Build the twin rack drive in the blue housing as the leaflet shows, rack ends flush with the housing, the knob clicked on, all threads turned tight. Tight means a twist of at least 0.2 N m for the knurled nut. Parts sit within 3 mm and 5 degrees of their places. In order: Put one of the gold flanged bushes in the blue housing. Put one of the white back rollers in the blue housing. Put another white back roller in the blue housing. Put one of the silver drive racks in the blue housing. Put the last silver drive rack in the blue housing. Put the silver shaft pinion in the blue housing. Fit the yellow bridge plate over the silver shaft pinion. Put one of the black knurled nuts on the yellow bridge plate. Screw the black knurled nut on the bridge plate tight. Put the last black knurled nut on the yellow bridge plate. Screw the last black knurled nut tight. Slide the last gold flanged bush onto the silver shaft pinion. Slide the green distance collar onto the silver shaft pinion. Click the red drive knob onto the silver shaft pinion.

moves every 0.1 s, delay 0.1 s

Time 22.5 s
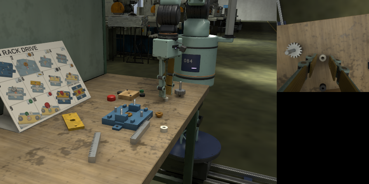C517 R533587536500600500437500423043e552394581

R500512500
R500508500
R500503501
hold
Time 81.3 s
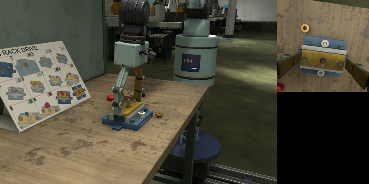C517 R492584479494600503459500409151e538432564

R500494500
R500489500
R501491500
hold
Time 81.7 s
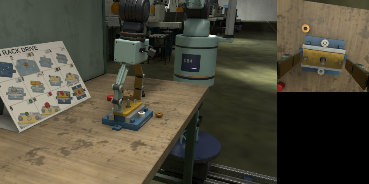C517 R492581479494600502459500409151e538430565

hold
hold
R500492500500499500460
R500483501500498500460
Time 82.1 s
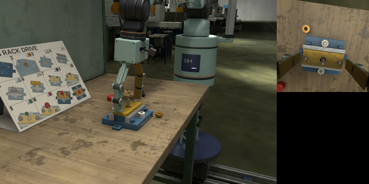C517 R492581479494600503459500409151e538430565

R502470508500496499460
R504465519500494499460
R506471537500494498460
R509482553501494498460
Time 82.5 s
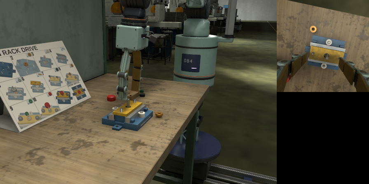C517 R493568485494600501465499406105e539419570

R510495561501494498460
R511502562501494498460
R511509562502494498473
R511514560503495497500
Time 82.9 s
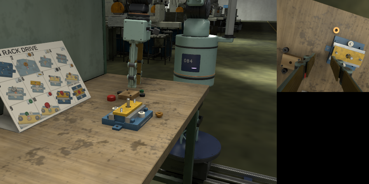C517 R498567510495600499474498403048e540399583

R511516560503495497500
R511517560502494498500
R511518559502494498500
R510520556502494498500
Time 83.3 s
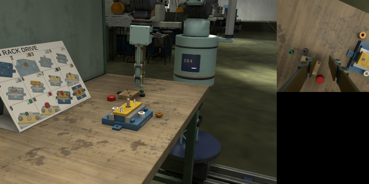C517 R503574536497600499483498402042e538391591

R507521543502494498500
R506522530502495498500
R503520515502496498500
R501514505
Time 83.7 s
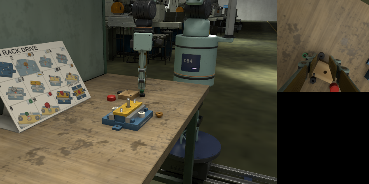C517 R506583552499600499491499400042e534390595

R500506501501499499500
hold
hold
hold
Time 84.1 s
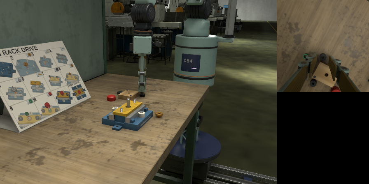C517 R506585553500600500492500400042e532393593

R500503500
R501506500
R501509500
R500511500
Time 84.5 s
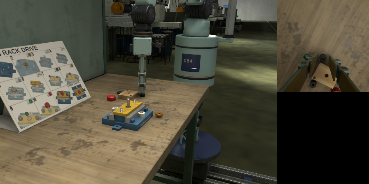C517 R507587553500600500492500400042e531393593

R500511500
R500510500
R500507500
R500504500
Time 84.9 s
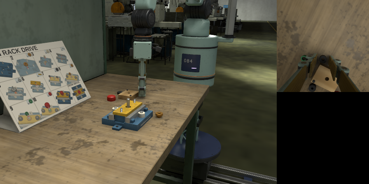C517 R507591553500600500492500400042e530397590

hold
R500500500
hold
hold
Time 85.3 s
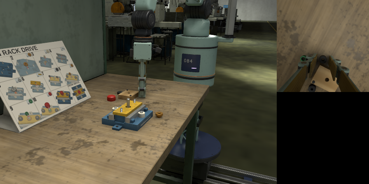C517 R507592553500600500492500400042e530398590

R500500500500500500473
hold
hold
hold
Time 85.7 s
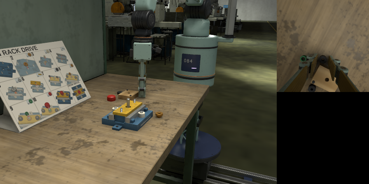C517 R507592553500600500492500400032e530398590

hold
hold
hold
hold
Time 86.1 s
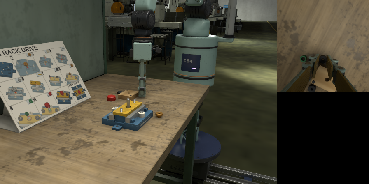C517 R507592553500600500492500400026e530398590

R500492500
R500484498
R499473490500496500500
R497469479501492500500
